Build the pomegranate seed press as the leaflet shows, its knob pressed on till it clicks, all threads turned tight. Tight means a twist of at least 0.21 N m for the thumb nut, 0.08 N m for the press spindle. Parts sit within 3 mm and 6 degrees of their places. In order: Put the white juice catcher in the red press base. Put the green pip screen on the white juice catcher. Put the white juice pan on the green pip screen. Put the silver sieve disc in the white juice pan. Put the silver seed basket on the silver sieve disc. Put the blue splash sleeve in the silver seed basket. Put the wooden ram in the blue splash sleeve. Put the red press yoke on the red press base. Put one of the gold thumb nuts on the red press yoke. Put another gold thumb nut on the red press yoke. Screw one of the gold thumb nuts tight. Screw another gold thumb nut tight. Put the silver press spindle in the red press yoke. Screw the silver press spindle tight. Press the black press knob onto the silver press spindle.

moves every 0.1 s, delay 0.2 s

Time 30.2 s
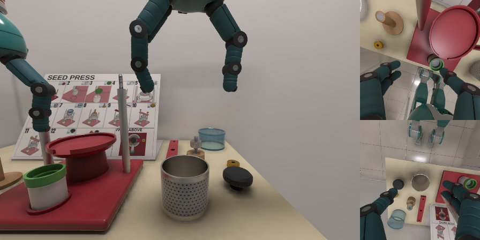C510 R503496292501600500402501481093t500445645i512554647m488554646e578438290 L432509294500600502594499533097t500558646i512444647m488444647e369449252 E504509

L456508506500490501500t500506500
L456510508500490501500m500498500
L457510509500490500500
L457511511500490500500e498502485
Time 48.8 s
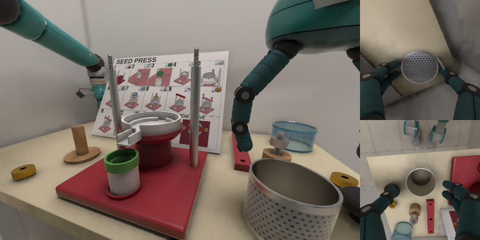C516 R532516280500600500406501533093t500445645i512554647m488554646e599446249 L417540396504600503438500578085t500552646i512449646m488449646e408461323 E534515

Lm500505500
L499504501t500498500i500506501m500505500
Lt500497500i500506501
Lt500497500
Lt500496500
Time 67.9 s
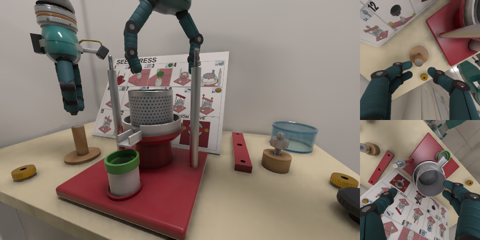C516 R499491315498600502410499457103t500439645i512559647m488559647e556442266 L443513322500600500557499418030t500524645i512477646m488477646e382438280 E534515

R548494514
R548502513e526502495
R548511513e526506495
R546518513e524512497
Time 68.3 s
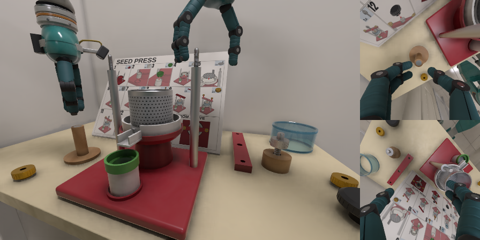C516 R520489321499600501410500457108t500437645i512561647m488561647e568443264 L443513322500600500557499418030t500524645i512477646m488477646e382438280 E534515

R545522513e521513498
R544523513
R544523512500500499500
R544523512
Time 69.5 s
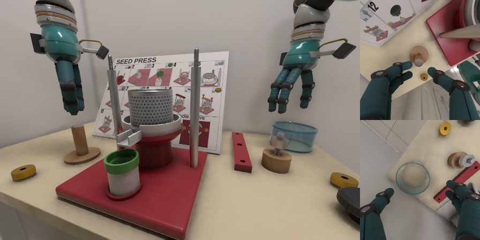C516 R577516337500600500410500457108t500437645i512561647m488561647e582461263 L443513322500600500557500418030t500524645i512477646m488477646e382438280 E534515

R504502501500500500500
hold
hold
hold
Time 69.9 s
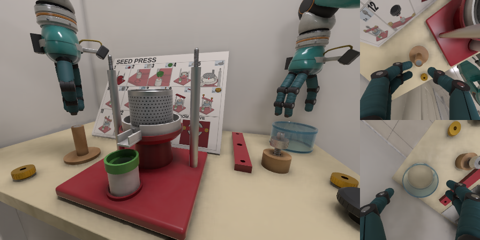C516 R579518338500600500410500457108t500437645i512561647m488561647e582462263 L443513322500600500557499418030t500524645i512477646m488477646e382438280 E534515

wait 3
R501500499 L501500501 B500499502
R503500498 L503500502500501500500 B500499504
R505500497500501500500 L504500503 B500498506
R506500496500502500500 L504500504500502500500 B500498508
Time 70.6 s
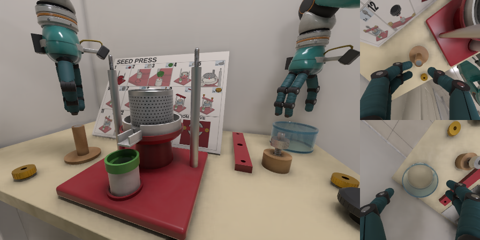C516 R580518338500600500410500457108t500437645i512561647m488561647e582462263 L443513322500600500557499418030t500524645i512477646m488477646e382438281 E534515

R507500495500502500500e509496496 L506500505500502500500 B500497510
R508500494500503500500 L507500506500503500500 B500496512
R509500493500503500500 L508500506500503500500 B501496514
R510500491500503500500 L509500507501503500500 B501495515
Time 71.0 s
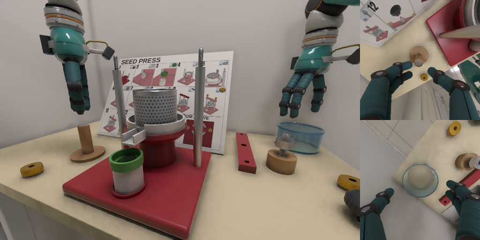C516 R582518336500600500409500459108t500437645i512561647m488561647e585461261 L445513324500600499555499416030t500524645i512477646m488477646e383439285 E534515

R511501491500503500500 L510501508500503500500 B500495516
R512500490500504500500 L511500507500504500500 B500495518
R512500489500504500500 L511500508500504500500 B501494520
R513500489500504500500 L512500509500504500500 B501493521
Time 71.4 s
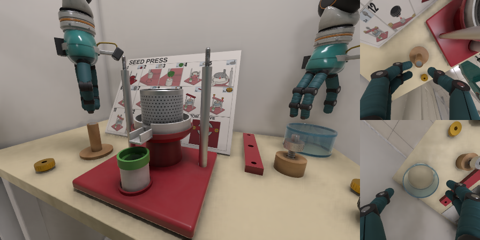C516 R587518332501600500407501464108t500437645i512561647m488561647e592461257 L450513327500600499550499414030t500524645i512477646m488477646e385440290 E534515

R514500488499505500500 L515500509500504500500 B500493521
R514500487499505500500 L515500509500505500500 B500493522
R513500486500504500500 L514500509500505500500 B501493523
R513500486500504500500 L514500509501504500500 B501493523
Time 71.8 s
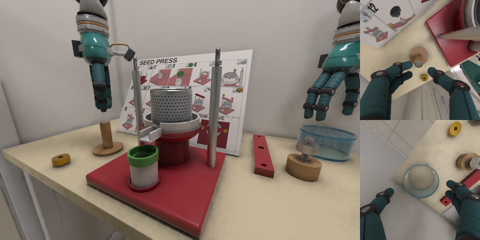C516 R593517326501600500404501471108t500437645i512561647m488561647e600461252 L456513331500600499544499410030t500524645i512477646m488477646e389443299 E534515

R514500486500505501500e515496486 L515500509501505500500 B501493523
R514500485500505501500e514494486 L515500508500505500500 B501493524
R513500485500505500500e514497484 L515500507500505500500 B500493524
R512500485500505500500 L516500507500505500500 B500493523
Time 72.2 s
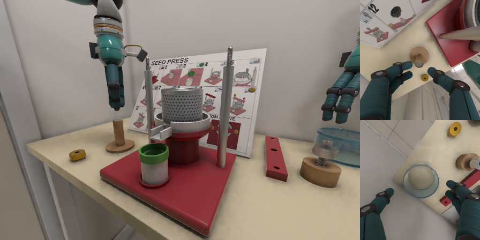C516 R599517321500600500403500477108t500437645i512561647m488561647e605460246 L462513335500600500538500407030t500524645i512477646m488477646e393445305 E534515

R512500485500504500500 L515500507500504500500 B501493522
R512500486500504500500 L515500507500504500500 B501493522
R511501486499504500500 L515501507500504500500 B501494521
R509500486499504500500 L514500506500504500500 B500494520
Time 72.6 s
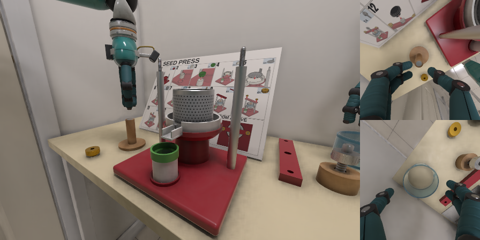C515 R604517314500600500401500484108t500437645i512561647m488561647e611459240 L469513338500600500532500405030t500524645i512477646m488477646e398448312 E534515

R508499488500504500500 L512500505500504500500 B500494519
R508500488500504500500 L512500504500504500500 B500495518
R508500489500503500500 L511500504500503500500 B501495516
R507500490500503500500 L510500504500503500500 B501495515
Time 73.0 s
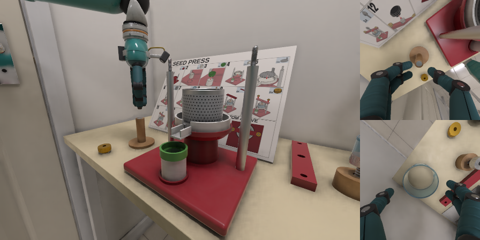C515 R608517309501600500400501490108t500437645i512561647m488561647e616459234 L475513340500600499526499403030t500524645i512477646m488477646e403451317 E534515

R506500491500503500500 L509500503501503500500 B500496513
R505501492500502500500 L508500502 B500497511
R503500493500502500500 L506500502500502500500e506499504 B500497509
R502500495 L505500502 B500498508
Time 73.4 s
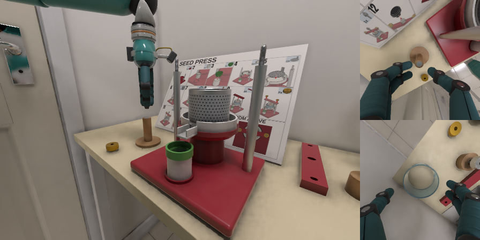C516 R611518304501600500400501494108t500437645i512561647m488561647e618459230 L479513342500600500521500402030t500524645i512477646m488477646e407453320 E534515

R503500497 L504500501 B500498506
R502500498500501500500
L501500500
hold
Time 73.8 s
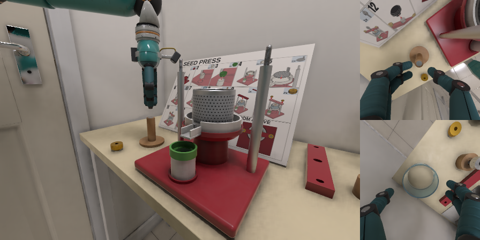C516 R612518302501600500400501496108t500437645i512561647m488561647e620459228 L481513342500600500520500402030t500524645i512477646m488477646e409453321 E534515

hold
hold
R499516501t500503500i500499500 L499514500
R499531501t500502500m500499500 L498528501t500496499i500503500m500502500
R499530501 L499528501t500498500i500502500m500501500
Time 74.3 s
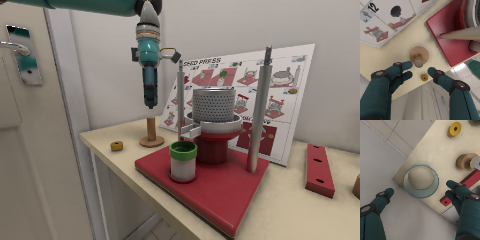C516 R612518302501600500400501497108t500437645i512561647m488561647e620460228 L481513342500600500520500402030t500524645i512477646m488477646e409453322 E534515

R500519501t500504500i500496500m500496500 L500519500t500496499i500503499m500503499
R500511500t500511500i500488500m500488500 L500510500t500498500i500503500m500502500
L499505500t500496500i500504500m500504500
R500501500t500502501i500498501m500498501 Lt500497501m500503501
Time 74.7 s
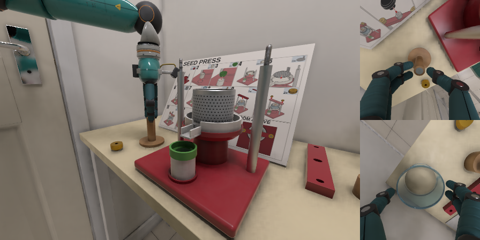C516 R612529302501600500400501497103t500439645i512560647m488560647e620464228 L481523342500600500520500402026t500522645i512479646m488479646e409456322 E534515

Rt500509501i500494501m500495501 Lt500496501i500504501m500504501
R500501500500500501500t500518501i500487501m500488501 Li500504500m500504500
Rt500520501i500486501m500487501 Lt500494498i500504499m500504499
Rt500522499i500482500m500484500 Lt500488494i500508496m500509496
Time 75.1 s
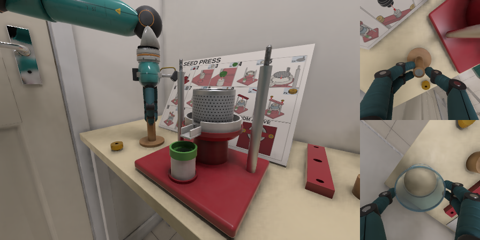C516 R612530302501600500400501497093t500444646i512555647m488554647e620465228 L481525343500600500520500402019t500518646i512482646m488482647e409456322 E534515

Rm500483500 Lt500486493i500509496m500510496
R499499500t500520499i500484500m500485500 Lt500489495i500508497m500509496
R495488500t500517500i500486500m500487500 Lt500486494i500511496m500513495
R490475501t500516500i500487500m500488500 Lt500484494i500513496m500514495
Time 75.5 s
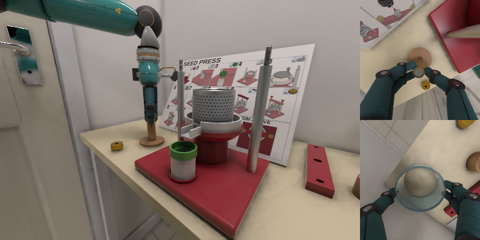C516 R612530302500600500400500497090t500446646i512554647m488553647e620465228 L481525343500600500520500402014t500515645i512484646m488483646e409456322 E534515

R478467503t500514500i500488500m500489500e495480506 Lt500483493i500513495
R466465505i500489500m500490500e492480510 Lm500514495
R460465506t500513500e490482512 Lt500484493
R459465506m500491500 Lt500485494i500512496m500513495
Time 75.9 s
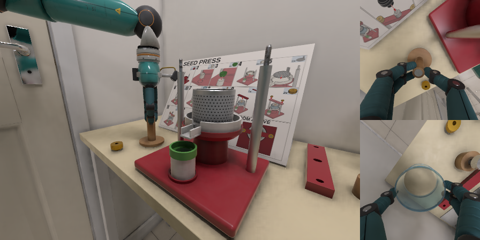C516 R607521303500600500400500497091t500446646i512554647m488553647e619460229 L481525343500600500520500402014t500515645i512485646m488484646e409456322 E534515

R459466506t500512500i500490500
R460466506 Lt500486494i500511496
R459466505 Lt500487494i500510496m500512496
R459466506500499500500
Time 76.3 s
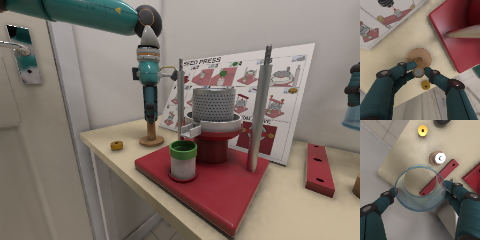C516 R587503306500600500400500497091t500445646i512554647m488553647e612450237 L481524343500600500520500402014t500515645i512485646m488484646e409456322 E534515

R460466506e478480517 Lt500487495m500511496
R460466506e475479518 Lt500488495
R460466506e473479517
R459467506
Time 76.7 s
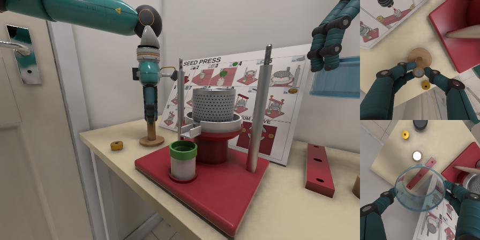C516 R569489308500600500400500496091t500445646i512554646m488553647e603442244 L481525343500600500520500402014t500515645i512485646m488484646e409456322 E534515

R459467506
R458469506
R454477506500500500500
R451487507m500492501e461487515
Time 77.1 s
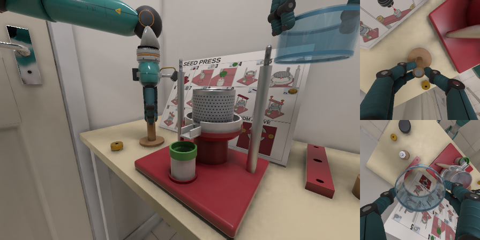C516 R553476310500600500400500496091t500445646i512554646m488553647e593436250 L481525343500600500520500402014t500515645i512485646m488484646e409456322 E534515

R450499507
R452511507
R460527506
R471538504
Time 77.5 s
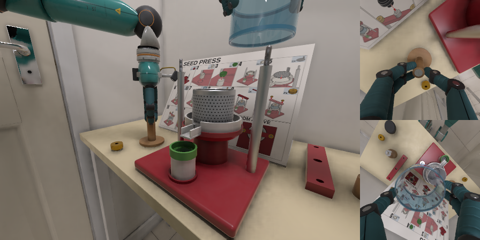C516 R529470313500600500400500496091t500445646i512554646m488554647e573432258 L481525343500600500520500402014t500515645i512485646m488484646e409456322 E534515

R482536502
R490527501e498510505
R496515500
R499506500
